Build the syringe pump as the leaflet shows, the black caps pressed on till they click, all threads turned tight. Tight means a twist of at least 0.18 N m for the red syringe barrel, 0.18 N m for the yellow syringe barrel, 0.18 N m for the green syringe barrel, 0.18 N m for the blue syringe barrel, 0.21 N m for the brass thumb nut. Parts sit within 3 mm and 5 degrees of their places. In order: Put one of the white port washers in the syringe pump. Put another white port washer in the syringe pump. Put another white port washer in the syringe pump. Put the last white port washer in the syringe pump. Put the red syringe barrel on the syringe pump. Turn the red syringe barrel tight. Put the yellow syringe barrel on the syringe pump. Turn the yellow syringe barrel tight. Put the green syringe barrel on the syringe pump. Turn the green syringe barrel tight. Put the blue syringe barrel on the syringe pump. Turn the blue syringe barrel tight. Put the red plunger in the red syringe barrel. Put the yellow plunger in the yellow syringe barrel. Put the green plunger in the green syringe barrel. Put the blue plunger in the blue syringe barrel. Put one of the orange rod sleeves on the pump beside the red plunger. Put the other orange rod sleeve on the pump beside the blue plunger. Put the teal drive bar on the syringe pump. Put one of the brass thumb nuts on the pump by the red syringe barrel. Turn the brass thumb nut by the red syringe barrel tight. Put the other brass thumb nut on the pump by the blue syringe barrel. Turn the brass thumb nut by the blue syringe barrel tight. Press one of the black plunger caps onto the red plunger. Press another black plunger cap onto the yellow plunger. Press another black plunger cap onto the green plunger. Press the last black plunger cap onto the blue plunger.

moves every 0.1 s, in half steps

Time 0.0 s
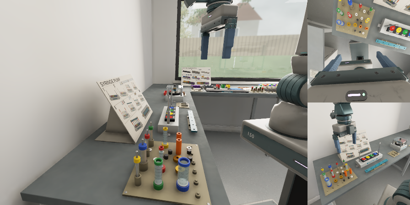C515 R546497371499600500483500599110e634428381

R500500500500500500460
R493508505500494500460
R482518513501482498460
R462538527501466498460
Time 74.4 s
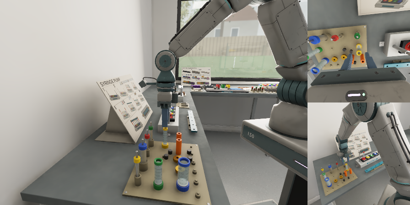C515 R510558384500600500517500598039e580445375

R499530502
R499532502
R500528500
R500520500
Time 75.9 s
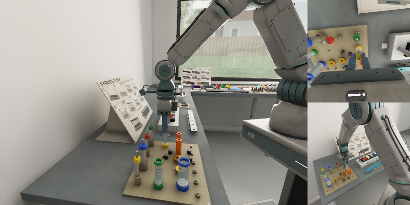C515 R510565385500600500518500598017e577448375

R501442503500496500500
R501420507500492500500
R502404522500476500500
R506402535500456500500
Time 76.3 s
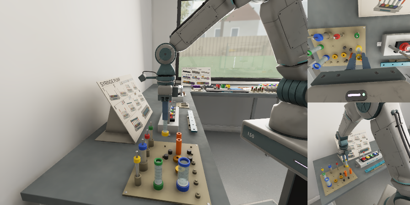C515 R511549386500600500510500600017e584442377

R509404550498436499500
R511408560498426499500
R512412566500420500500
R511414567500416500500
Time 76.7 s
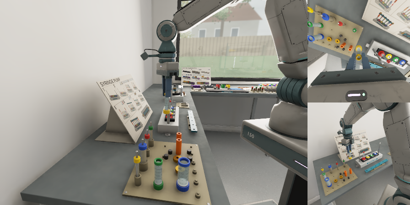C515 R513530398500600500461500592017e593437384

R513414568500414500500
R512418570500412500500
R515430574500406500500
R514448580498400499500
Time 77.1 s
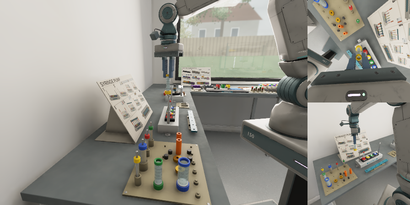C515 R515513412500600500415500552017e599435390

R513474585498394499500
R515498586500394500500
R516524584499394502500
R517542582499396502500
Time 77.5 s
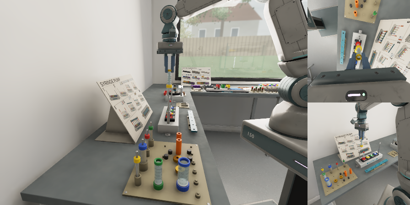C515 R518512430500600500402500481017e598436397

R514564578500400500500
R512576570500408500500
R510574553500430500500e479516530
R508566536499452502500e484514525
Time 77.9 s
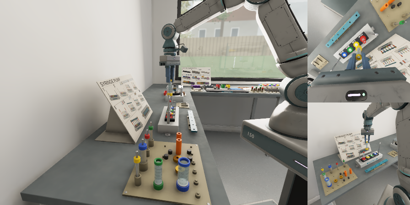C515 R521526444500600500432500427017e595440405

R507562524500466500500e495516543
R504564518500476500500e500518550
R502564513500488500500e496518541
R499552502e493512526
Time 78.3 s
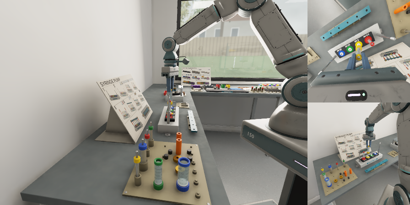C515 R522539448500600500446500416017e593443413

R501534498502498501500e496508516
R500516500
hold
hold
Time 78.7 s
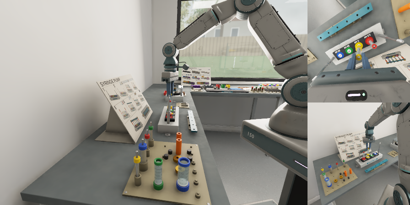C515 R522544448500600500447500415017e593444415

hold
R500508500
R500518500e497506514
R500522500e499508518
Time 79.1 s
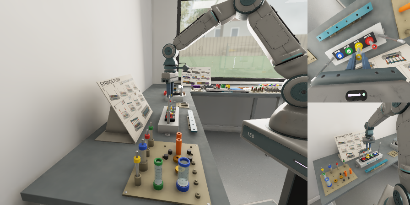C515 R522545448500600500447500415017e592445416

R502518501e500508516
R500516500e500508513
R500514500e500506513
hold
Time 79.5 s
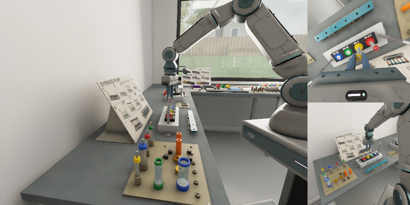C515 R522549448500600500447500415017e592446419

R497504501
hold
hold
R497504501500544500500
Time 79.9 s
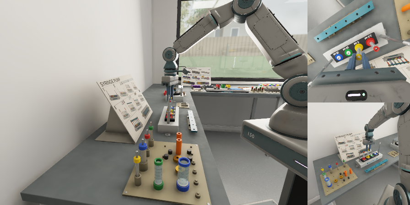C515 R522549448500600500445500416017e593446419

R497504501500590500500
R497504501500614500500
R499504502502614501500
R499504502502614501500
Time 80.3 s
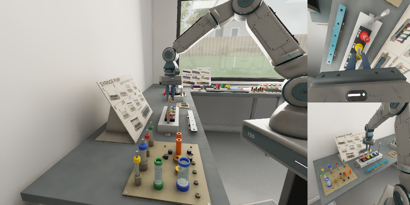C515 R522549448500600500402500478017e590445415

R499504502501616498500
R499504502501616498500
R499504502501616498500
R499504502501616498500
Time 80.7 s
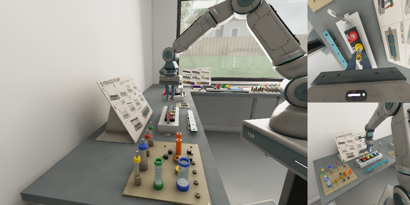C515 R522549448500600499417500555017e588445411

R499504502501616498500
R499504502501616498500
R499504502501614498500
R499504502501614498500
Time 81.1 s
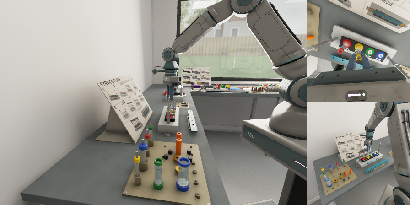C515 R522549448499600499481500598017e585445406

R499504502501616498500
R499504502501616498500
R499504502501616498500
R499504502501616498500
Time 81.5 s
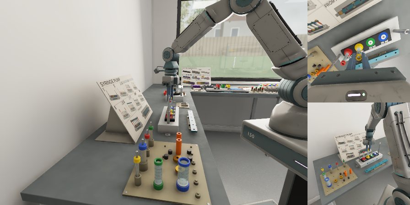C515 R522549448499600499558501581017e582446401

R499504502501616498500
R499504502501616498500
R501504503501616498500
R501504503501614498500e473514465
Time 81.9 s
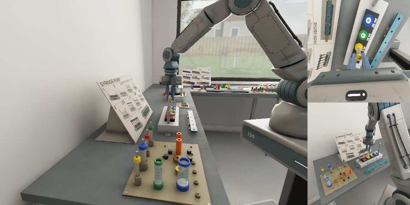C515 R522549448499600499599501514017e578447396

R501504503502614496500
R501504503502616496500
R501504503501616498500
R499504502501616498500
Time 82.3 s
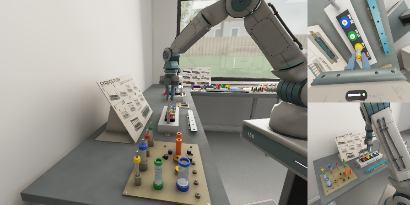C515 R522549448499600499579500439017e574450389

R499504502501616498500
R501504503501616498500
R501504503501616498500
R501504503501616498500
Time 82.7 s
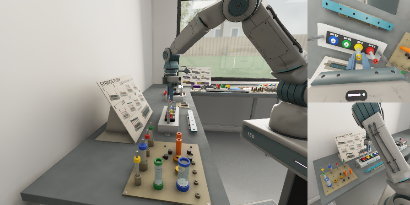C515 R522549448499600499511499401017e569454383

R501504503501614498500
R501502503501614498500
R501502503501608498500
R500502504501572498500
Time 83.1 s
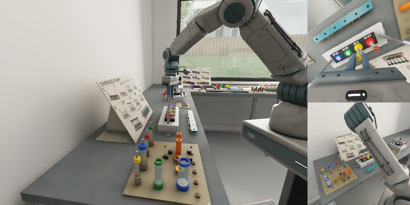C515 R522549448499600499440499420017e565459377

R500502504501530498500
hold
hold
R501502503501500498513
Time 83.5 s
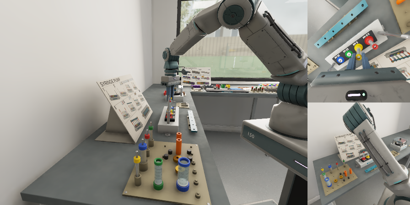C515 R522549448500600499436499424019e564460377

hold
hold
R499500497
R499500497500494500500
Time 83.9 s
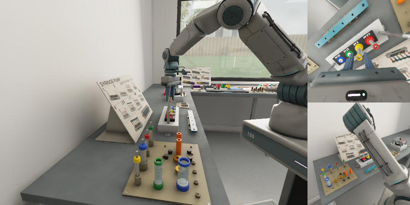C515 R522550448500600500436500424030e563460377

R500500500500456500500
R500500500499414502500
R500498500499392502500
R500498500499388502500
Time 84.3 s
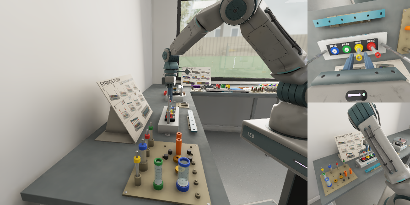C515 R522550448500600500489500401030e567456380

R500500500499386502500
R500500500499386502500
R500500500500386500500
R500500500500386500500
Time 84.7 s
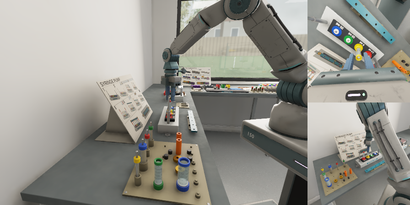C515 R522550448500600500564500423030e572452386

R500500500499386502500
R500498500499386502500
R500498500499388502500
R500500500500388500500
